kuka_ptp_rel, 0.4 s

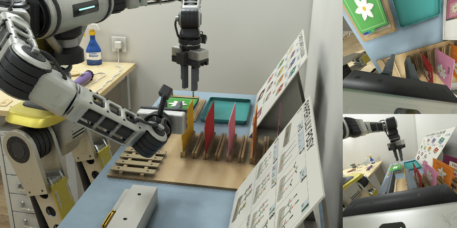R joints 80 46 -118 90 14 61 -132, 391 -63 184, -20 98 0, 98 20 0, 28. L joints 94 63 -106 132 -97 80 -40, 319 224 143, -1 0 -100, 95 -33 -1, 28. Torso joints 459. Base. Camera 853 -1041 585, -40 84 -36, 91 42 -1

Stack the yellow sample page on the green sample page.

R: PTP_REL {A1 -0.72, A2 -0.42, A3 0.00, A4 -0.77, A5 0.01, A6 0.28, A7 -0.53}
L: PTP_REL {A1 -2.16, A2 -19.77, A3 3.52, A4 -9.92, A5 2.10, A6 0.27, A7 26.33}
SET_torso({t1 5.2})
